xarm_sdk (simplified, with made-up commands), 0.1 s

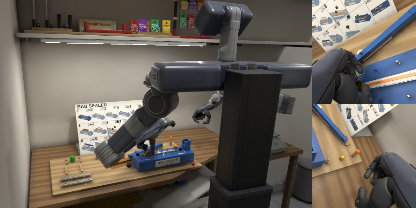R 543 -200 179, 0 0 -100, 71 71 0, 10, tips 17 30 107, 18 65 108, 7 44 74, -10 40 66, -22 39 60. L 442 151 80, 0 0 -100, -92 -39 0, 13, tips 17 -27 106, 17 -67 108, 6 -44 74, -10 -41 66, -21 -39 60. Base. Camera -736 491 657, 92 -30 -25, -30 -95 3
right.set_servo_cartesian([542.7, -199.8, 179.4, 179.7, 0.1, 134.9])
right.set_gripper_position(85)
right.move_thumb(17.3, 29.7, 106.5)
right.move_index(17.5, 64.7, 107.7)
right.move_middle(6.5, 43.9, 73.9)
right.move_ring(-9.8, 40.2, 65.7)
right.move_little(-21.5, 38.6, 59.7)
left.set_servo_cartesian([442.2, 150.6, 80.4, 179.9, 0.2, -66.8])
left.set_gripper_position(119)
left.move_thumb(16.8, -26.8, 105.8)
left.move_index(17.2, -66.8, 107.9)
left.move_middle(5.9, -43.8, 74.3)
left.move_ring(-9.6, -40.6, 66.3)
left.move_little(-21.4, -39.0, 60.1)
base.move(0.0, 0.0, 0.0)

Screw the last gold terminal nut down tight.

right.set_servo_cartesian([543.2, -199.4, 179.2, 179.8, 0.1, 134.9])
right.set_gripper_position(89)
right.move_thumb(17.2, 29.1, 106.5)
right.move_index(17.1, 64.5, 107.5)
right.move_middle(6.5, 43.9, 74.1)
right.move_ring(-9.9, 40.2, 65.5)
right.move_little(-21.3, 38.6, 59.7)
left.set_servo_cartesian([438.3, 166.5, 80.7, 180.0, 0.1, -66.9])
left.set_gripper_position(115)
left.move_thumb(16.4, -27.4, 105.7)
left.move_index(17.0, -66.0, 107.7)
left.move_middle(5.6, -44.0, 74.0)
left.move_little(-21.2, -39.8, 59.6)
base.move(-0.1, -0.1, 0.0)
